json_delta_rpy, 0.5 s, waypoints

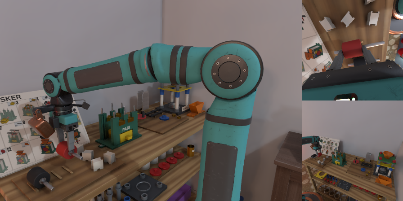R 556 158 111, 0 0 -100, -100 -8 0, 56. Base. Camera -149 453 464, 66 -70 -26, -73 -69 0

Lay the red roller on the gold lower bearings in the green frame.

{"arm": {"position": {"x": 46.0, "y": -174.4, "z": 112.2}, "rotation": {"roll": -0.3, "pitch": 0.0, "yaw": -0.4}, "grip": 0.41}, "base": {"forward": 0.1, "left": -0.2, "turn_left": 0.0}}
